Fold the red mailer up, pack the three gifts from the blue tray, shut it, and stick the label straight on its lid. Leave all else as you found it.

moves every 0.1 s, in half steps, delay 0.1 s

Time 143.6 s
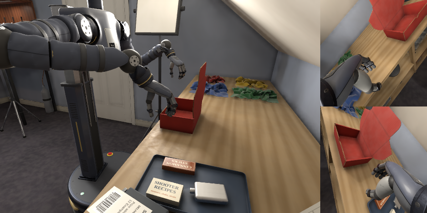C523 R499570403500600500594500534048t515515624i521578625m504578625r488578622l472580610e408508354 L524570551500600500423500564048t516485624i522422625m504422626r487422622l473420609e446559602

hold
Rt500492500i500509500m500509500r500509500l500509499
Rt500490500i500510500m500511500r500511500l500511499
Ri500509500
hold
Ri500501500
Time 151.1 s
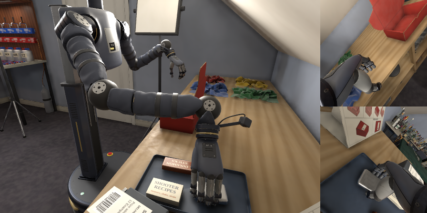C523 R533598341500600500488500401053t516512624i521580625m504580625r487580621l473577609e456545381 L524570551500600500423500564048t516485624i522422625m504422626r488422622l473420609e446559602

R500430500
R498420501
R499444498e499480484
R500480500
hold
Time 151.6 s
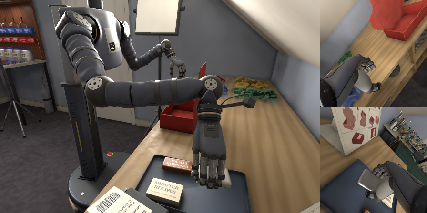C523 R533583341500600500488500401053t516512624i521580625m504580625r487580621l473577609e456541377 L524570551500600500423500564048t516485624i522422625m504422626r487422622l473420609e447559602

hold
R472488536500488500500
R442476574500474500500
R423470596500468500500
R421468608500464500500e411502466
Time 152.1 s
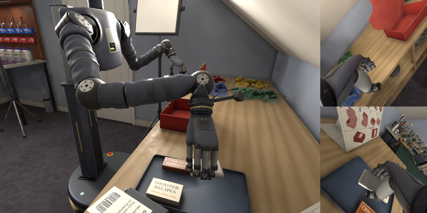C523 R526581351500600500500500400053t516512624i521580625m504580625r487580621l473577609e443544372 L524570551500600500423500564048t516485624i522422625m504422626r487422622l473420609e447559602

R427470616501460502500
R438474618501458502500
R452480618501456502500t499515498
R470486615501456502500
R489490614501454502500e510510508
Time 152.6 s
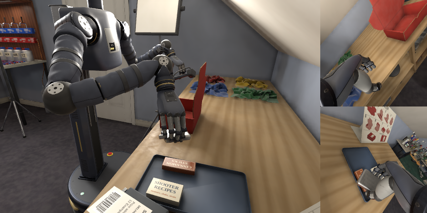C523 R509573384501600499540499408053t515512624i521580625m504580625r487580621l473577609e430544368 L524570551500600500423500564048t516485624i522422625m504422626r487422622l473420609e447559602

R504494616501452502500e525514515
R513498617503448501500e535518522
R515498621503444501500e538522527
R516498622501444502500e546522532
R518498621501448502500
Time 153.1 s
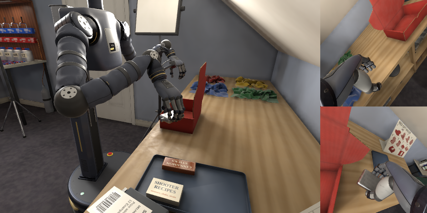C523 R511573412500600500575500434053t515512624i521580625m504580625r487580621l473577609e439549374 L524570551500600500423500564048t516485624i522422625m504422626r488422622l473420609e447559602

R520498617502452499500
R518498611502462499500
R524504605502472499500
R537518600500480500500
R548532591500486500500e553516563
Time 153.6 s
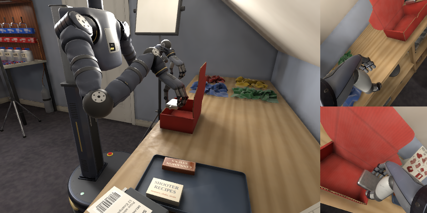C523 R517573442500600500593500464053t515512624i521580625m504580625r487580621l473577609e454556390 L524570551500600500423500564048t516485624i522422625m504422626r487422622l473420609e447559602

R548544574502490499500e538512552
R537556547
R518566519
R504570502
R499568496500500500500
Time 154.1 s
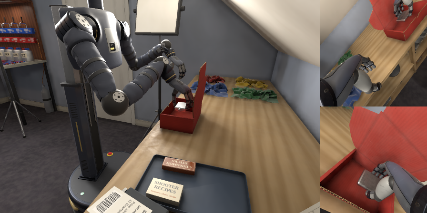C523 R526587456500600500595500470053t515512624i521580625m504580625r487580621l473577609e457560398 L524570551500600500423500564048t516485624i522422625m504422626r488422622l473420609e447559602

R501558497
R502540499
R500522500
R499508498
R499502498
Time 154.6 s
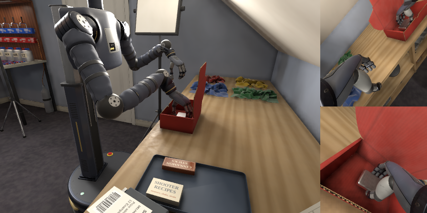C523 R526599456500600500595500470053t515512624i521580625m504580625r487580621l473577609e454562398 L524570551500600500423500564048t516485624i522422625m504422626r488422622l473420609e447559602

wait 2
Rt500508500i500495500m500498500r500499500
Rt500501500i500499500m500499500r500499500
Rt500499500i500501500m500501500r500501500l500502500
Rt500498500i500503500m500503500r500503500l500503500
Rt500497500i500504500m500504500r500505500l500505500
Rt500497500i500504500m500504500l500504500
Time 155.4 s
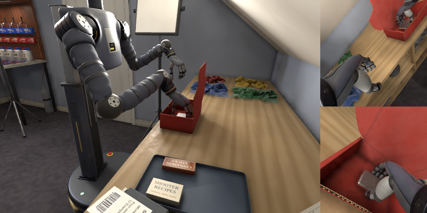C523 R526599455500600500595500470059t515509624i521583626m504583625r487583621l473580609e454562398 L524570551500600500423500564048t516485624i522422625m504422626r488422622l473420609e447559602

Ri500503500m500503500r500503500l500506500
Rr500502500
Rt500501500
hold
Rl500501500
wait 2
R496466501t500493500i500508500m500508500r500508500l500507498e513490494
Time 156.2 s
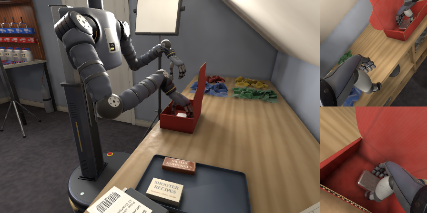C523 R526599455500600500595500470063t515508624i521585626m504586625r487586621l473587609e454562398 L524570551500600500423500564048t516485624i522422625m504422626r488422622l473420609e447559602

R491428501t500484500i500516500m500516500r500515500l499514495e520482491
R477394494500496500500t500483499i500515500m500518500l499515494e522474483
R462384483500492500500r500509500e515470473
R458416461500492500500i500504499r500506500
R464460440501492502500
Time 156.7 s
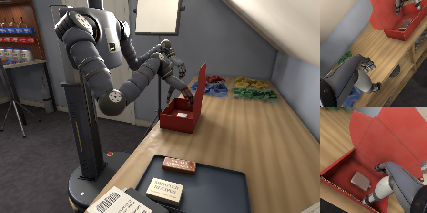C523 R519575452501600500596499474096t515490624i521602626m504605626r487603622l472603603e457556392 L524570551500600500423500564048t516485624i522422625m504422626r488422622l473420609e447559602

R464486416499494503500t500499500
R466492397498494501500
R465494386500494500500e404442403
R465494378e394422403
R470496378500498500500
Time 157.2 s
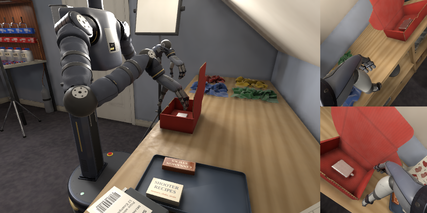C523 R510573424500600500598500479096t515489623i521605625m504605626r487605622l472603603e435543369 L524570551500600500423500564048t516485624i522422625m504422626r488422622l473420609e447559602

R473498380500498500500
R477500382
R482500382
R486500374500502500500
R491502366500504500500
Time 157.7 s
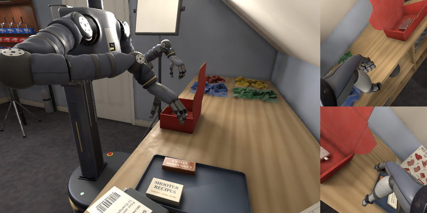C523 R504573392500600500598500479096t515489623i521605625m504605626r487605622l472603603e412514355 L524570551500600500423500564048t516485624i522422625m504422626r488422622l473420609e446559602

R494502364500506500500
R495502365500506500500
R496504370500506500500
R497504379500506500500
R498506395500506500500
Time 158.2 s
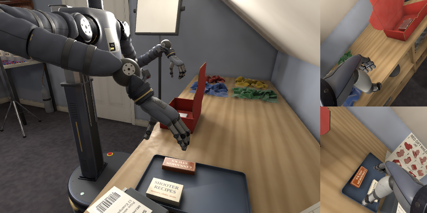C523 R503574354500600501597500474096t515489623i521605625m504605626r487605622l472603603e406495354 L524570551500600500423500564048t516485624i522422625m504422626r487422622l473420609e446559602

R499506411
R500506437499504498500
R499508460
R499514481
R499518496
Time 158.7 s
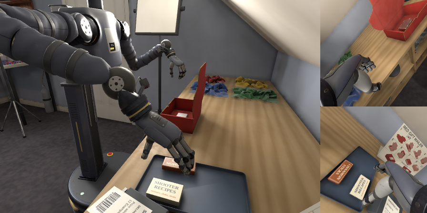C523 R503576342501600500596500472096t515489623i521605625m504605626r487605622l472603603e406497354 L524570551500600500423500564048t516485624i522422625m504422626r488422622l473420609e447559602

hold
hold
hold
R499530506500502500500t500501500i500499500r500499500
R497560509500506500500t500505502i500497501m500499500
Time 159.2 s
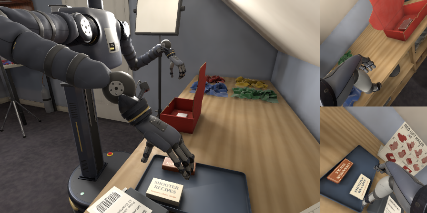C523 R503579342501600500596499471096t515489624i521604625m504605625r487605622l472603603e406499354 L524570551500600500423500564048t516485624i522422625m504422626r488422622l473420609e447559602

R497570509500506500500t500499500i500499500m501500500
R499558506500504500500t500499500m500499500
R499550503i500501500m500499500
R498542501
R500536500
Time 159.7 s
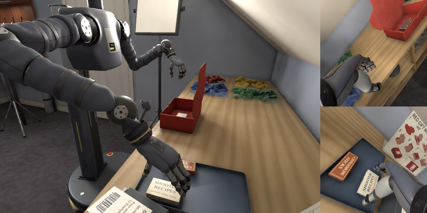C523 R503595344500600500595500468096t515490624i521604625m504604625r487604622l472603603e408510355 L524570551500600500423500564048t516485624i522422625m504422626r487422622l473420609e447559602

R500530500
R500516500
R500504500
hold
hold
Rt500506501i500495501m500496500r500496500
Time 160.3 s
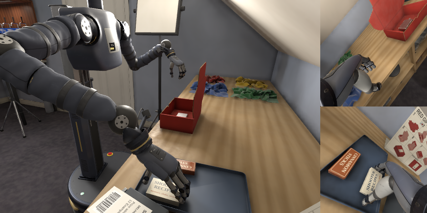C523 R503599344500600500595500468096t515490624i521604625m504604625r487604622l472603603e409513355 L524570551500600500423500564048t516485624i522422625m504422626r488422622l473420609e447559602

Rt500507501r500495500l500499501
Rt500506500i500495500m500495500r500495500
Rt500504500i500496500m500495500r500495500
Rt500499500i500501500m500495500r500495500l500497501
Rt500501501i500501500m500501500r500499500l500496502
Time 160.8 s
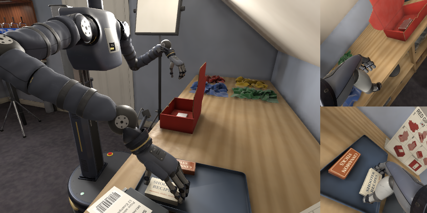C523 R503599344500600500595500468089t516494624i521598626m504598625r487597621l472601604e409513355 L524570551500600500423500564048t516485624i522422625m504422626r488422622l473420609e447559602

Rt499509501i500497500m500501500r500499500l500493503
Rt500516502i500493501m500498500r500498500
Rt500518501i499492501m500496500
Ri499492501m500495500r501496501
hold
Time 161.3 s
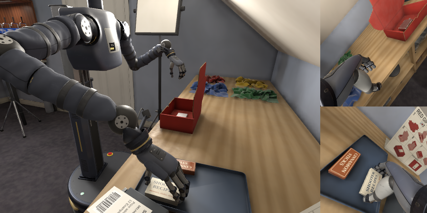C523 R503599344500600500595500468086t516498625i521598625m504598625r487598621l472595607e409513355 L524570551500600500423500564048t516485624i522422625m504422626r487422622l473420609e447559602

Rt499515501i500491501
hold
R500496500r500497500
R500480500
R500458500
